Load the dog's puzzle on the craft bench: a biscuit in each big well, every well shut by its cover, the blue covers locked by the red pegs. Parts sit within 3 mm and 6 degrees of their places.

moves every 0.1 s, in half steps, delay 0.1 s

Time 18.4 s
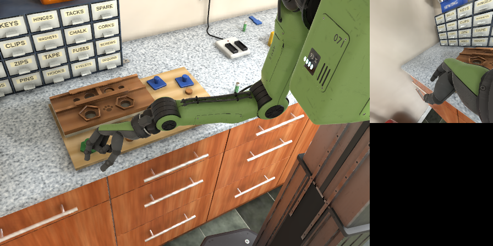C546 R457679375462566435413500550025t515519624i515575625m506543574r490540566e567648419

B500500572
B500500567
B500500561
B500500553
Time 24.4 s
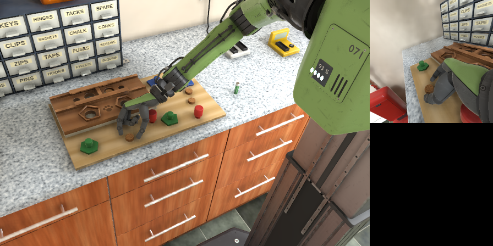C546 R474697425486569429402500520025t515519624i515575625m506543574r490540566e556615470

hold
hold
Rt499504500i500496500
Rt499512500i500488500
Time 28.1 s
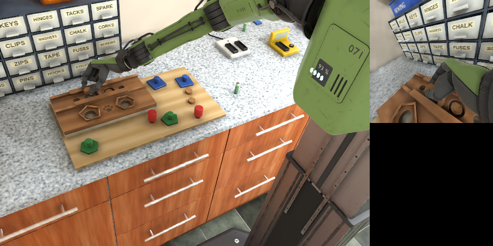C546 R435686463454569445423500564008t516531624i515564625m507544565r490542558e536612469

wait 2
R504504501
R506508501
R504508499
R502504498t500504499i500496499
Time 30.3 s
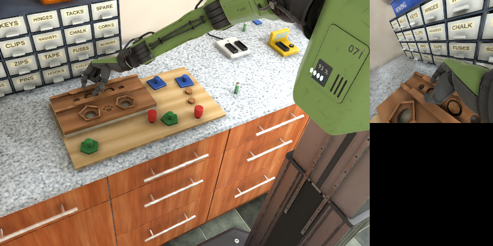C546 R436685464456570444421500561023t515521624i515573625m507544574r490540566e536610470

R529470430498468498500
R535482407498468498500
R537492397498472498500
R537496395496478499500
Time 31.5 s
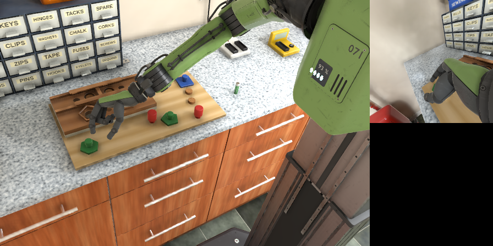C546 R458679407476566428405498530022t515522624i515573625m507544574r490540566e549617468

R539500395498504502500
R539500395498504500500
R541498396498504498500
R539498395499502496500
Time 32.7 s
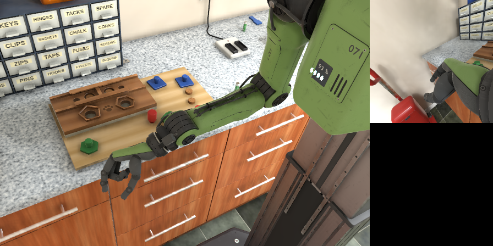C546 R473679362475564428405500533022t515522624i515573625m507544574r490540566e571644429

B500500499
B500500495
B500500487
B500500477
B500500468
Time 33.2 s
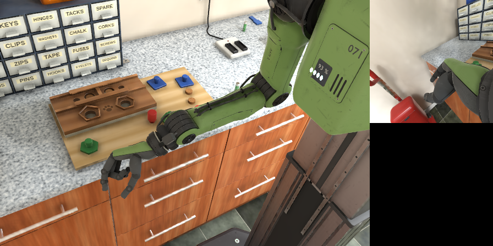C546 R473679364474564428406500534022t515522624i515573625m507544574r490540566e572644429

B500500460
B500500451
R500500502 B500500443
B500500436
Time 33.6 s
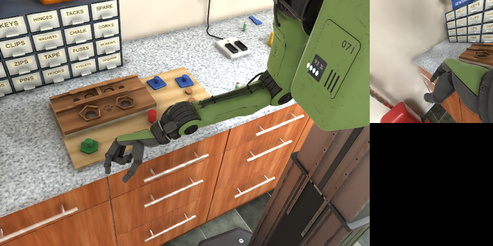C546 R473679377466564431410500544022t515522624i515573625m507544574r490540566e578644431

B500500431
B500500425
B500500421
R502500500 B500500418
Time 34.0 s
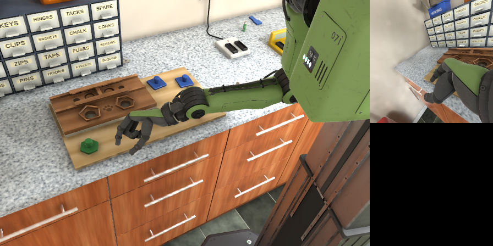C546 R476679402453564439421500561022t515522624i515573625m507544574r490540566e590644434

B500500416
B500500414
B500500413
B500500413
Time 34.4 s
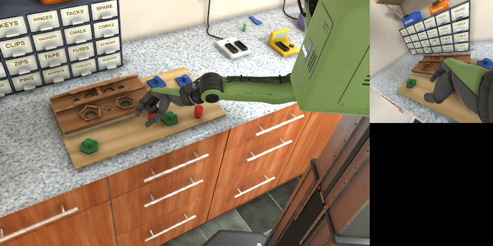C546 R486679429440564452437500578022t515522624i515573625m507544574r490540566e604644434

B500500416
B500500419
B500500423
B500500428
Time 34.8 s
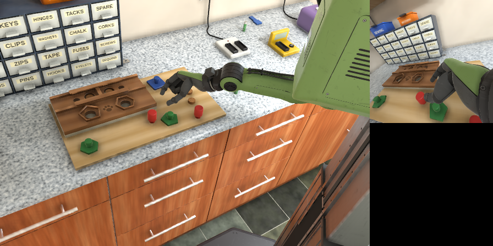C546 R503679454430564468458500591022t515522624i515573625m507544574r490540566e618644430

B500500434
B500500441
R498500500 B500500449
B500500457
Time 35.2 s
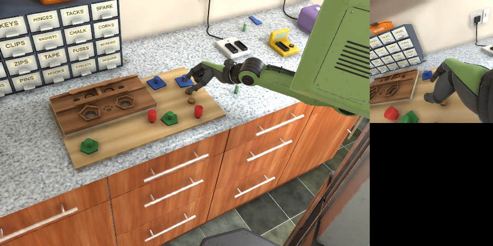C546 R520679471425564482476500597022t515522624i515573625m507544574r490540566e629644425

B500500465
B500500473
R498500500 B500500483
R496500499 B500500493
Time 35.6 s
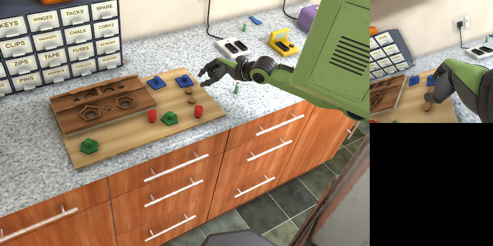C546 R531679478424564490487500599022t515522624i515573625m507544574r490540566e634644421

hold
hold
hold
hold
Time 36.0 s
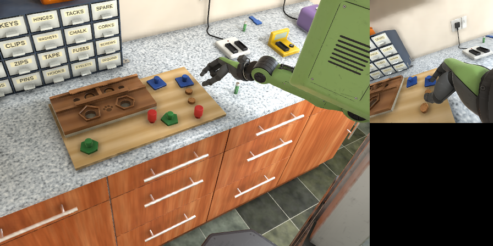C546 R532679479424564491488500599022t515522624i515573625m507544574r490540566e634644420

R502510500
R502520500
R504534501
R504540501
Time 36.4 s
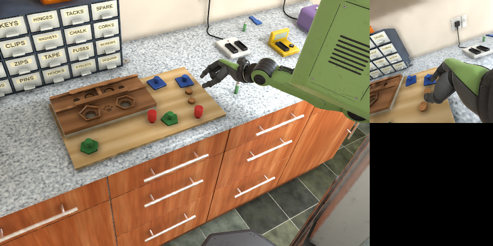C546 R532682479424564491488500599022t515522624i515573625m507544574r490540566e634644420

R504536501
R502524502
R502514502
hold
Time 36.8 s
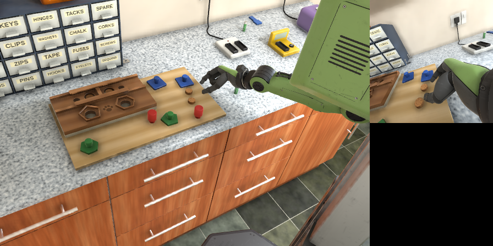C546 R532688480424564491488500599022t515522624i515573625m507544574r490540566e633645419

R500502500
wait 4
R491502503
R480504509
R465510516
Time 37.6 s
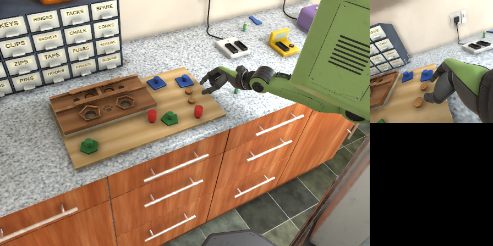C546 R532689480424564491488500599022t515522624i515573625m507544574r490540566e632645420

R454518518
R457528515500500500500
R466534510
R481532505
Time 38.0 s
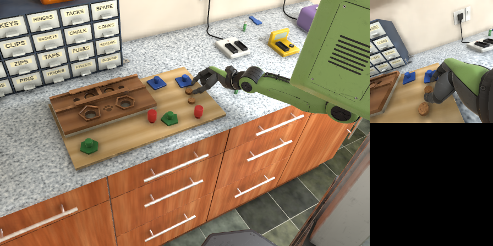C546 R523694483424564491489500599022t515522624i515573625m507544574r490540566e621648422

R490522500
R496512499
R498506502
hold
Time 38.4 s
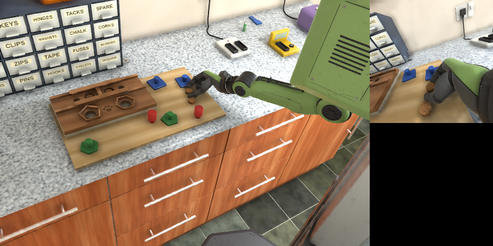C546 R521697483424564491488500599022t515522624i515573625m507544574r490540566e618648422

Ri500499500
Rt499504500i500496500
Rt499508500i500492500
Rt500505499i501495499r500500499
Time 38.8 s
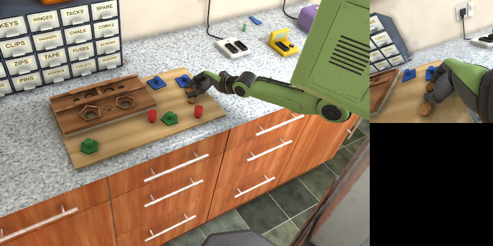C546 R521698484424564491489500599020t516523625i515571625m507544574r490540566e618648422

Rt500510498i501490498m500500497r500500497
Rt500512497i502488497
Ri501490498m500500497r500500497
Rm500500497r500500497
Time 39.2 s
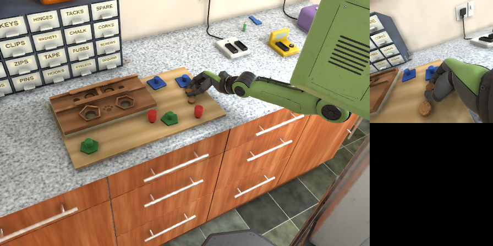C546 R521698484424564491489500599010t517529624i516564625m507544571r490540563e618648422

Rm500500497
Rt499510498i501491498m500500497r500500497
R502500500m500500497r500501497
R502490500
R498476502t499508498m500500497r500501498
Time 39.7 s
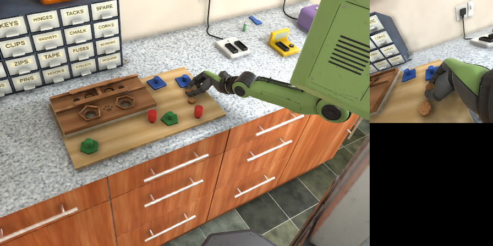C546 R521698484424564491489500599009t517530624i516564625m507544567r490540559e618648422

R484456509t500504499i500495499r500501498
R471444517t501503499i500497499m500501499r500501499
R459448525500502500500m500500501r500501501
R457460527r500500502
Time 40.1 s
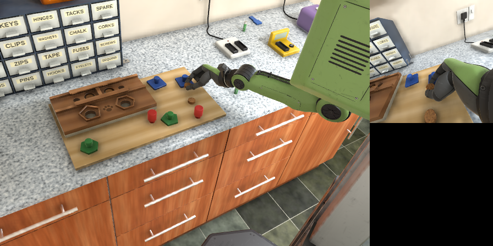C546 R518690485424564492489500599009t516530624i516564625m507544564r490542557e617648423

R468478519i500496499m500500502
R482488511
hold
hold
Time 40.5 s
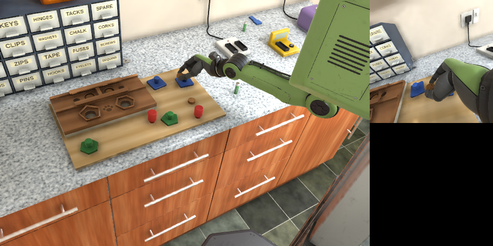C546 R511685490424564492490500599009t516530624i515564625m507544566r490542559e611648426

hold
hold
hold
B500500509
B500500525
